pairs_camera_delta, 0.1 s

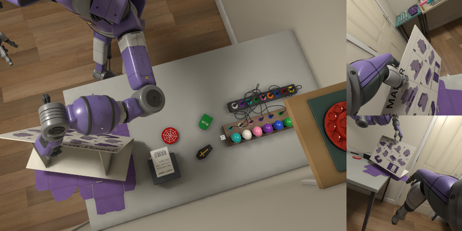R -704 -269 1116, 31 51 80, 18 80 -58, 72, tips 15 -13 123, 15 106 123, 6 44 74, -10 40 66. L -385 88 868, 11 14 98, 79 -62 0, 7, tips 19 -49 121, 20 -89 128, 4 -52 126, -12 -69 121. Base. Camera 1181, 1 -23 -97

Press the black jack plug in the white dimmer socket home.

R: position x=+0 y=+0 z=+0 grip=-1 thumb thumb_x=+0 thumb_y=+1 thumb_z=+1 index index_x=+0 index_y=+0 index_z=+1 middle middle_x=+0 middle_y=+0 middle_z=+0 ring ring_x=+0 ring_y=+1 ring_z=-1 | L: position x=+1 y=-6 z=-9 rotation rx=+0.0 ry=-1.6 rz=-8.9 grip=-7 thumb thumb_x=-2 thumb_y=-6 thumb_z=-3 index index_x=+0 index_y=+1 index_z=+0 middle middle_x=+1 middle_y=+10 middle_z=-6 ring ring_x=+0 ring_y=+0 ring_z=+0 | base forward=+0 left=+0 turn_left=+0.0
